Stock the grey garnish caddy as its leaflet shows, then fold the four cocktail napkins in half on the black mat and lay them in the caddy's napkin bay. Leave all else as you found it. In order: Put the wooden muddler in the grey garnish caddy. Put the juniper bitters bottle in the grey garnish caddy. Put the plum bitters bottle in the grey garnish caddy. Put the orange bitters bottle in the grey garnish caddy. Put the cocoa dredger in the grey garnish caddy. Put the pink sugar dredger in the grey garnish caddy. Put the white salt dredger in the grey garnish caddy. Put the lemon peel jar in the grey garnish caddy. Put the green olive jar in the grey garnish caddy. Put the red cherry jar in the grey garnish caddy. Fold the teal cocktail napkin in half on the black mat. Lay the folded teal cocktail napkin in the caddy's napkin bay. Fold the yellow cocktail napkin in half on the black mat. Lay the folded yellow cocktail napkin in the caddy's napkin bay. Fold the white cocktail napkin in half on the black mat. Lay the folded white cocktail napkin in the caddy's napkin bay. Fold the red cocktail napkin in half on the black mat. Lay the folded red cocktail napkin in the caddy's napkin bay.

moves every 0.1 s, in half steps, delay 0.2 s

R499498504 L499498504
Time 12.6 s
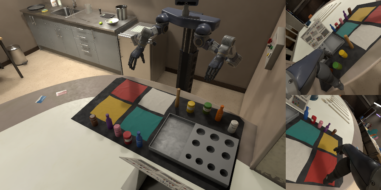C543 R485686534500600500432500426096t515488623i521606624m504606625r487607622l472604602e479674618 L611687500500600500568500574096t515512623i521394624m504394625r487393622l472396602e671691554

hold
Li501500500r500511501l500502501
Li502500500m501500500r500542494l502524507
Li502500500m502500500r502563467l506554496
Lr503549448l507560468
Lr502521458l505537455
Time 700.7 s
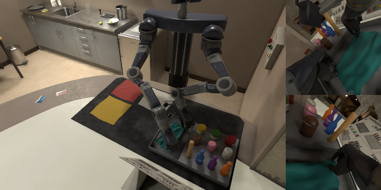C543 R540743392508598484546482413005t515532624i516561625m506544574r490540566l478539560e482674486 L563742430508598484458518589011t515472624i515435625m507457574r490460566l479461559e612662439

R499498504493500497500 L500484502
R499498506493502495500 L500484502
L502486502e499486496
R499498504496500497500 L502488502
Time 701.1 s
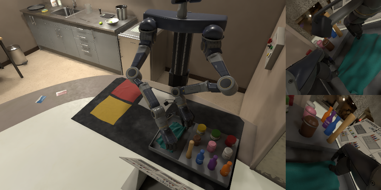C543 R540743392511597479545476414005t515532624i516561625m506544574r490540566l478539560e480676488 L564739429508598483458519589011t515472624i515435625m507457574r490460566l479461559e613660438

R502498502496500499500 L500492502
R499498504496500499500 L500494502
hold
hold
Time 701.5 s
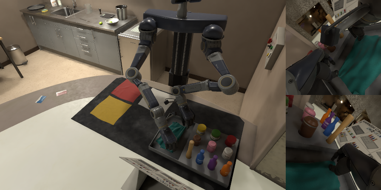C543 R540743392512596476545473415005t515532624i516561625m506544574r490540566l478539560e480677488 L564737429508598483458519589011t515472624i515435625m507457574r490460566l479461559e613658438

hold
R501498504
hold
R503498505
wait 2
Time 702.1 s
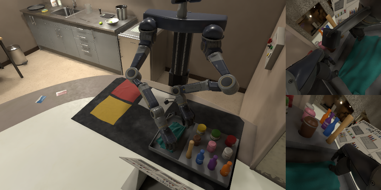C543 R540743392512596476545473415005t515532624i516561625m506544574r490540566l478539560e480677488 L564737429508598483458519589011t515472624i515435625m507457574r490460566l479461559e613658438

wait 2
R499500504
R499502504
R501504506
hold
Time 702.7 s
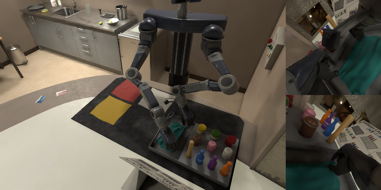C543 R540744392512596476544473415005t515532624i516561625m506544574r490540566l478539560e480677488 L564737429508598483458518589011t515472624i515435625m507457574r490460566l479461559e613658438

R499504504
hold
Rt501499501 L500500502
R501504504
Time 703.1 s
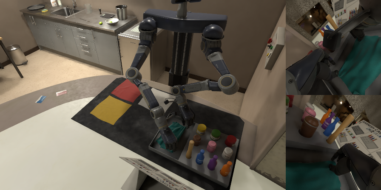C543 R540744392513596475544472415004t515533624i516561625m506544574r490540566l478539560e480677488 L564737430508598483458519589011t515472624i515435625m507457574r490460566l479461559e613658438

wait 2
R501504504
R504502503t501498501
R506502501
R509502498
R509502498
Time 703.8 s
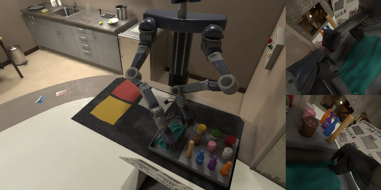C543 R540744392512596476544473415005t515533625i516561625m506544574r490540566l478539560e481677488 L564737430508598483458519589011t515472624i515435625m507457574r490460566l479461559e613658438

R511502496
R513502494
R513502494
R513502494
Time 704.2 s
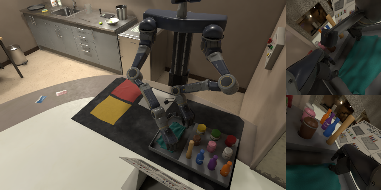C543 R541744391512596476544473415005t515532625i516561625m506544574r490540566l478539560e483676487 L564737430508598483458519589011t515472624i515435625m507457574r490460566l479461559e613658438

R513502496t501500500
R511500496
R511500498
R509500498t501499499
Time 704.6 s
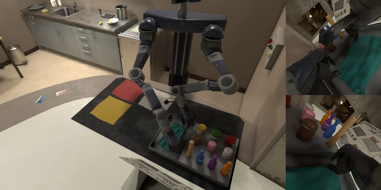C543 R544744389512596476544473415005t515532625i516561625m506544574r490540566l478539560e486675485 L564737430508598483458519589011t515472624i515435625m507457574r490460566l479461559e613658438

R506500499
Rt501500499
R503500505
hold
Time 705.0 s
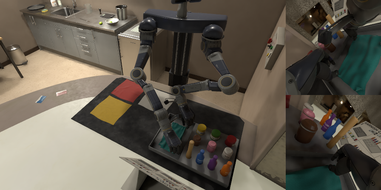C543 R545744387512596476544473415006t515531624i516561625m506544574r490540566l478539560e489675484 L564737429508598483458519589011t515472624i515435625m507457574r490460566l479461559e613658438

Rt502502500
hold
R501496506500500500500 L500496502
R499488506502500500500t501502501 L497492504
R493476507504500503500t500501501 L495486505
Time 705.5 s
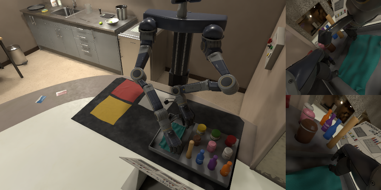C543 R545744387512596476545473415005t515532624i516561625m506544574r490540566l478539560e489675484 L564737429508598483458519589011t515472624i515435625m507457574r490460566l479461559e613658438

R488466510506500503500t499500500 L490480508502500500500
R484458511506500503500 L488476510
R484452511507500503500t499499500 L486474510502500500500
R484452511507500503500 L488474510
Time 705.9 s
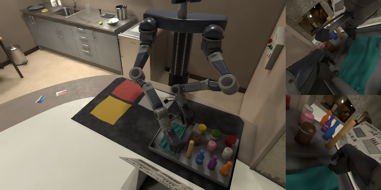C543 R544740388511597478545476414004t516533625i516561625m506544574r490540566l478539560e486673484 L563734430508598484458518589011t515472624i515435625m507457574r490460566l479461559e613658438

R486456512507500503500 L488474510502498500500
R488464510507500503500 L490478508
R493472507e491480494 L495484505
R497484506502500502500 L497492504
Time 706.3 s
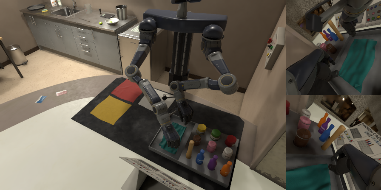C543 R541730390508598483545481413005t515532625i516561625m506544574r490540566l478539560e480669484 L560729432507599485458516589011t515472624i515435625m507457574r490460566l479461559e612656437

L497496504
R499498504
hold
hold
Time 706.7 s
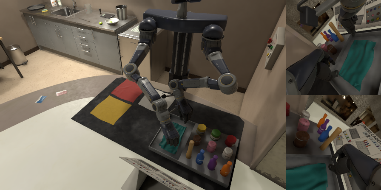C543 R540727390507599485546484412005t515532625i516561625m506544574r490540566l478539560e478666483 L559727432507599486457516589011t515472624i515435625m507457574r490460566l479461559e611656437

hold
hold
hold
R497498504
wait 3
R495498505t500492500i499508500 L497498504t500508500i500491500
R488496508502502500500t500484500i499517500 L495494505502502502500t500517500i500483500
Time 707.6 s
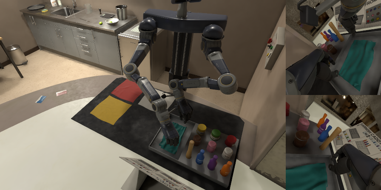C543 R539727390507599486546484412005t515532625i516561625m506544574r490540566l478539560e478666483 L559727432507599486457516589011t515472624i515435625m507457574r490460566l479461559e611656437

R479492514502504498500t500477500i499523500 L488492508502506502500t500523500i500477500e494490497
R472488521502506498500t500477500i500523500 L484490511502506502500t500519500i500482500e487488495
R459486525504508501500 L479486514502508502500e491492496
R452484528504508501500 L475484516504510503500e490494498
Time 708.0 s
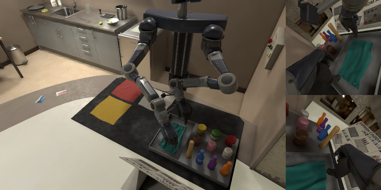C543 R536726392507599487544485411034t515513625i515581626m506544574r490540566l478539560e476666484 L558726433506599486459515590040t515491625i515415626m507457574r490460566l479461559e611655437

R447482533504510499500 L470484517504512503500
R442482538506510499500 L468484518503512505500
R436482539506512501500e449490533 L466482518503512505500
R433482540506514501500 L462482517504514503500
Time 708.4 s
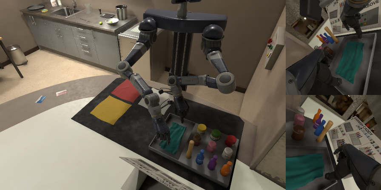C543 R524722399506599490536488408051t515502625i515592626m506544574r490540566l478539560e463665491 L551722437502599489467511594051t515498624i515409626m507457574r490460566l479461559e607654436

R433482544506514499500 L460482517504514503500
R432484546506514499500 L460484517503514505500e478490498
R432488546506514499500 L460486519503516505500e476488498
R434490547504514499500 L458488517504516503500e476494499
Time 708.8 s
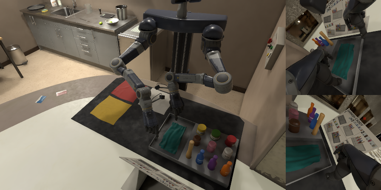C543 R509718408506600493526492404051t515502625i515592626m506544574r490540566l478539560e452665501 L542718440499600492477508597051t515498624i515409626m507457574r490460566l479461559e603652435

R437490545504514499500 L461492515504514503500e478496500
R439494545504512499500 L461494515502514502500e473496501
R441498546502512498500 L461496515502514502500e475498501
R442500546502514498500 L461500515502514502500e477500502
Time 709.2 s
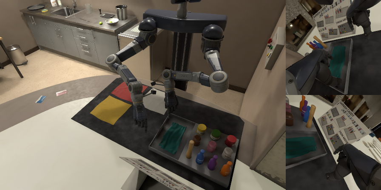C543 R496717417506600495517494402051t515502625i515592626m506544574r490540566l478539560e446665510 L534717443496600494487505599051t515498624i515409626m507457574r490460566l479461559e598651435

R440500548502516498500 L458502517501516504500e475500503
R437502553502516498500 L456502516501516504500e473498503
R436504557502518498500 L452502517501518504500
R436504557503520496500e485502570 L450502517502520502500
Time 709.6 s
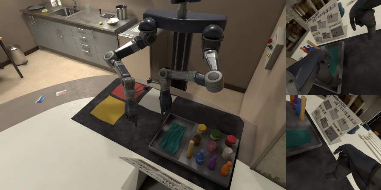C543 R482717427507600495506495400051t515502625i515592626m506544574r490540566l478539560e440666523 L524717446494600496498504600051t515498624i515409626m507457574r490460566l479461559e592651436

R436502559503520496500e489498571 L448504517502520502500
R436504561502518498500e494502574 L448504517501518504500
R438506562500518498500e498502573 L446506518501518504500
R438506560500520498500 L444506518501520504500
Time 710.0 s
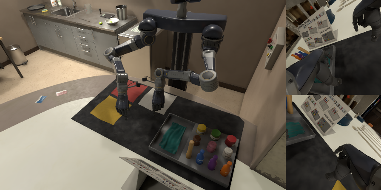C543 R468718440509599495491496400051t515502625i515592626m506544574r490540566l478539560e437667540 L512718450492600498512503599051t515498624i515409626m507457574r490460566l479461559e586651437

R440506560500520498500 L444506516502520502500
R442508560502518498500 L444506516502518502500e467502512
R444506559502516498500 L444506518501518504500e465500514
R447506555500516498500 L446506516501516504500e467500514
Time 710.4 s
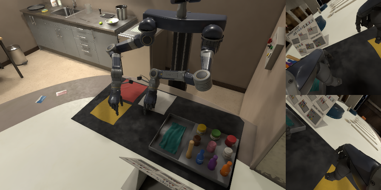C543 R452720455510599494475497403051t515502625i515592626m506544574r490540566l478539560e438668561 L498720454490599501528502596051t515498624i515409626m507457574r490460566l479461559e577652440

R451508554500514498500 L448506517500514502500e466504516
R454508550500512498500 L448508517500514502500e466508518
R457508547500512500500 L450508517502512502500e468508518
R459508543502510500500 L454508516502510502500e466504520
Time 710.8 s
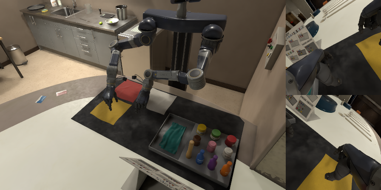C543 R441722466511599493464497407051t515502625i515592626m506544574r490540566l478539560e442667573 L485722457489599503539502592051t515498624i515409626m507457574r490460566l479461559e569652444

R462510540502508500500 L456510516500508500500e463504524
R462514538500506500500 L456514516500506500500e465510526
R462518538500506500500 L456518518500506502500e462512529
R462522540502506500500 L456522518500506502500e463514532
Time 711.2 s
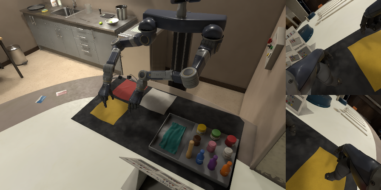C543 R432725475511599493459498409051t515502625i515592626m506544574r490540566l478539560e445666581 L475724461489599504545501589051t515498624i515409626m507457574r490460566l479461559e561654449

R462524540502506500500 L454526518500506500500e460514537
R462526538500506500500 L454528518502506500500e460514539
R465528536500506500500 L456528518
R467528533500504500500 L460526517500504502500
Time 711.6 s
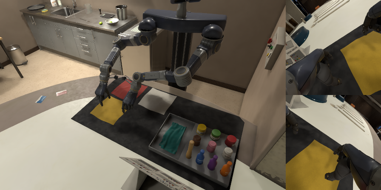C543 R424729482511599493455499411051t515502625i515592626m506544574r490540566l478539560e447666584 L465729464489599505548501587051t515498624i515409626m507457574r490460566l479461559e555656454

R472528531500504500500 L464526518500506502500
R474526528500504500500 L466526516
R479522523 L471522513500502500500
R482518519502502500500 L478518510
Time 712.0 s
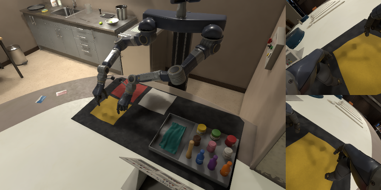C543 R416736489511599493452499412051t515502625i515592626m506544574r490540566l478539560e450667587 L456736468489599506552500586051t515498624i515409626m507457574r490460566l479461559e548659463

R489512514 L486512508500502502500
R494506509500502500500 L493506505
hold
hold
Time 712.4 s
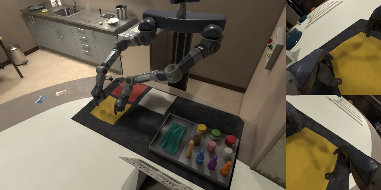C543 R412740493511599493450500413051t515502625i515592626m506544574r490540566l478539560e451669588 L451740470489599506553500585051t515498624i515409626m507457574r490460566l479461559e543662471

hold
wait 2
R506498499 L504496501
Re494494497 L506496501
hold
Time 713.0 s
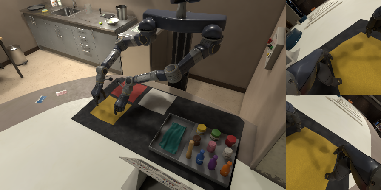C543 R412740493511599493450500413051t515502625i515592626m506544574r490540566l478539560e451669588 L451740470489599506553500585051t515498624i515409626m507457574r490460566l479461559e543662471

hold
R502498500
hold
R502502500 L502502500
R502504500 L502506500
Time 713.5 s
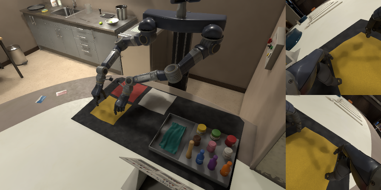C543 R412740493511599493450500413051t515502625i515592626m506544574r490540566l478539560e451668588 L451740470489599506553500585051t515498624i515409626m507457574r490460566l479461559e543662471

R500508500 L500510500502500498500
R498512500502500500500 L500512500
R500512500 L502514502
R502510498 L502512500
